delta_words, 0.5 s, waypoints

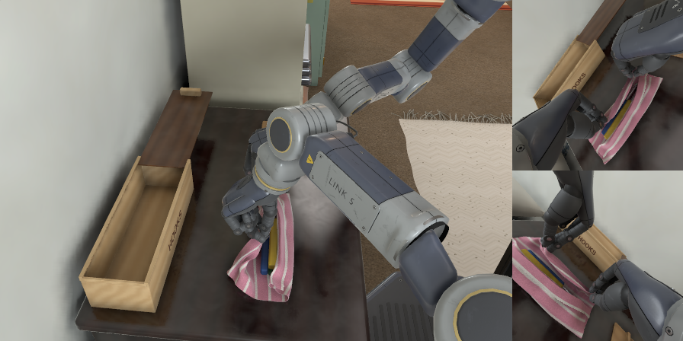R 11 573 637, -21 98 -4, -96 -21 -17, 0, tips 15 38 125, 23 49 125, 6 48 126, -10 43 56, -22 42 51. L 11 555 503, 23 97 -11, 87 -25 -42, 0, tips 15 -45 124, 24 -50 126, 5 -45 125, -10 -43 56, -22 -41 51. Base. Camera 626, 0 64 76, 100 0 0

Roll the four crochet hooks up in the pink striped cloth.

R right 41 down 15 near 4 tipnear 1 ccw 2 tipleft 8 open 1t501519493i498494497m499491496r500500500l500500500 L right 44 down 23 near 5 tipaway 5 cw 2 tipleft 9t502488495i497508497m499506497r500501500l500500500 B500500500
